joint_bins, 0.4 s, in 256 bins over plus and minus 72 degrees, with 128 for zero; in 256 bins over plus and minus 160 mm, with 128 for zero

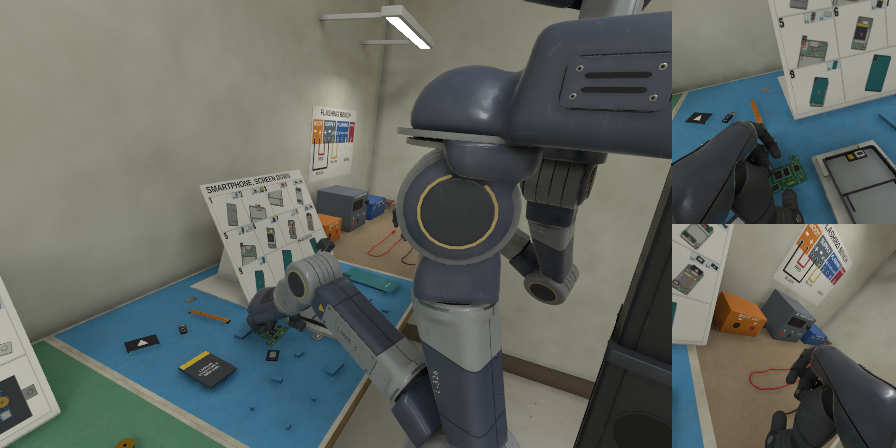R joints 86 34 -82 120 4 -74 41, 482 -360 120, 32 -12 -94, 82 -46 33, 22, tips 17 21 106, 17 72 108, 6 44 75, -10 40 66, -21 39 60. L joints 27 -9 -31 119 1 -66 32, 437 122 23, 17 -43 -89, -93 -36 0, 25, tips 17 -19 106, 17 -75 107, 6 -43 75, -10 -40 66, -21 -39 59. Torso joints 567. Base. Camera -62 542 434, 64 -72 -28, -73 -68 8

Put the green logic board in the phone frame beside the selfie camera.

128 128 128 128 128 128 128 58 128 128 128 128 128 128 128 128 128 128 128 128 128 128 128 128 128 129 124 129 132 126 68 128 128 128 128 128 128 128 128 128 128 128 128 128 128 128 128 128 128 128
